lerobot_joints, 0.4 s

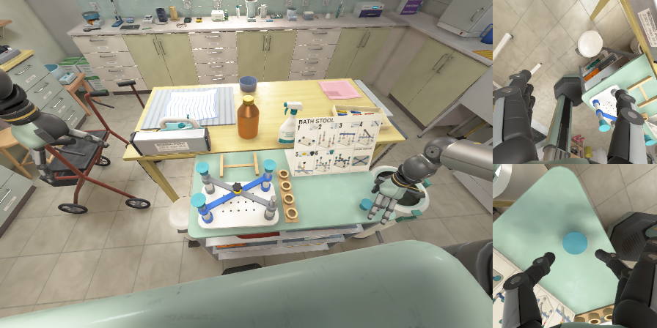R joints 93 89 -123 92 -60 -1 -54, 348 -601 89, 0 0 -100, -84 55 0, 63, tips 0 -41 145, 23 103 129, 0 40 146, -23 102 129. L joints 136 55 -136 95 -82 24 -108, 517 428 366, -1 0 -100, 65 -76 -1, 126, tips 0 76 145, 23 -74 147, 0 -74 147, -23 -74 147. Torso joints 842. Base. Camera 127 -13 760, 59 -10 -80, -16 -99 0
{"right_j1.pos": 93.2, "right_j2.pos": 89.4, "right_j3.pos": -123.1, "right_j4.pos": 92.1, "right_j5.pos": -59.9, "right_j6.pos": -1.2, "right_j7.pos": -54.3, "right_grip.pos": 50, "right_thumb_x.pos": 0.0, "right_thumb_y.pos": -41.2, "right_thumb_z.pos": 144.7, "right_index_x.pos": 23.0, "right_index_y.pos": 102.7, "right_index_z.pos": 129.2, "right_middle_x.pos": 0.0, "right_middle_y.pos": 40.0, "right_middle_z.pos": 146.4, "right_ring_x.pos": -23.0, "right_ring_y.pos": 102.2, "right_ring_z.pos": 129.3, "left_j1.pos": 135.7, "left_j2.pos": 54.9, "left_j3.pos": -136.3, "left_j4.pos": 95.1, "left_j5.pos": -81.7, "left_j6.pos": 23.6, "left_j7.pos": -107.6, "left_grip.pos": 100, "left_thumb_x.pos": 0.0, "left_thumb_y.pos": 75.7, "left_thumb_z.pos": 144.9, "left_index_x.pos": 23.0, "left_index_y.pos": -74.0, "left_index_z.pos": 146.6, "left_middle_x.pos": 0.0, "left_middle_y.pos": -74.0, "left_middle_z.pos": 146.6, "left_ring_x.pos": -23.0, "left_ring_y.pos": -74.0, "left_ring_z.pos": 146.6, "t1.pos": 841.7, "forward.pos": 0.0, "left.pos": 0.0, "turn_left.pos": 0.0}

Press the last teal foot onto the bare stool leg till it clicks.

{"right_j1.pos": 89.9, "right_j2.pos": 87.2, "right_j3.pos": -124.8, "right_j4.pos": 90.5, "right_j5.pos": -55.0, "right_j6.pos": -0.4, "right_j7.pos": -53.6, "right_grip.pos": 51, "right_thumb_x.pos": 0.0, "right_thumb_y.pos": -41.2, "right_thumb_z.pos": 144.4, "right_index_x.pos": 23.0, "right_index_y.pos": 101.9, "right_index_z.pos": 129.3, "right_middle_x.pos": 0.0, "right_middle_y.pos": 40.6, "right_middle_z.pos": 146.9, "right_ring_x.pos": -23.0, "right_ring_y.pos": 102.1, "right_ring_z.pos": 129.2, "left_j1.pos": 135.7, "left_j2.pos": 54.8, "left_j3.pos": -136.3, "left_j4.pos": 95.0, "left_j5.pos": -81.7, "left_j6.pos": 23.6, "left_j7.pos": -107.6, "left_grip.pos": 100, "left_thumb_x.pos": 0.0, "left_thumb_y.pos": 75.7, "left_thumb_z.pos": 144.9, "left_index_x.pos": 23.0, "left_index_y.pos": -74.0, "left_index_z.pos": 146.6, "left_middle_x.pos": 0.0, "left_middle_y.pos": -74.0, "left_middle_z.pos": 146.6, "left_ring_x.pos": -23.0, "left_ring_y.pos": -74.0, "left_ring_z.pos": 146.6, "t1.pos": 841.7, "forward.pos": -0.1, "left.pos": -0.1, "turn_left.pos": 0.0}
